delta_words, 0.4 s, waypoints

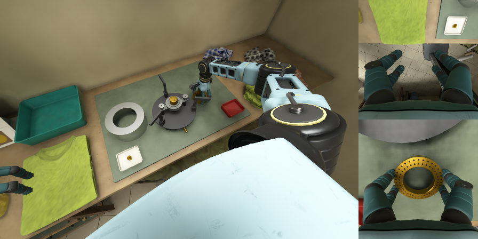R 137 627 547, 0 100 0, -46 0 89, 85, tips 19 -50 132, 19 52 132, -19 52 132, -19 -50 133. L -407 351 11, 2 100 1, 89 -2 46, 62, tips 19 39 131, 19 -39 131, -19 -39 131, -19 39 131. Base. Head -34 59. Camera 665, 0 86 51, 100 0 0

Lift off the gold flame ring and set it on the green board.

R left 1 down 10 near 1 tipaway 0 close 6t500499500i500501500m500501500r500499500 L near 1 tipaway 0 open 1t500500500i500500500m500500500r500500500 B500500500
